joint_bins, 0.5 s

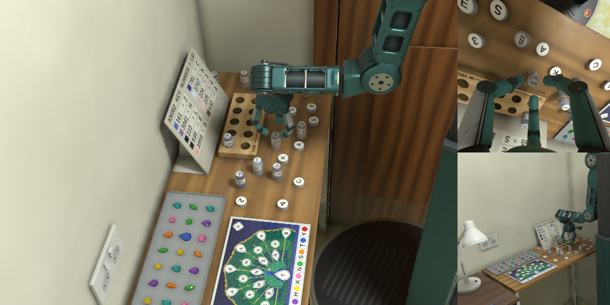R joints -24 1 90 -39 -99 -81, 370 57 75, 0 0 -100, -20 98 0, 39, tips 0 -28 152, 24 14 153, -24 14 153. Torso joints 823. Base. Camera -205 1067 1258, 40 -55 -74, -86 -51 -9

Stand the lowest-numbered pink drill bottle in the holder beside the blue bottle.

128 129 116 128 137 136 64 128 129 128 127 127 128 129 127 128 128 128 128 128
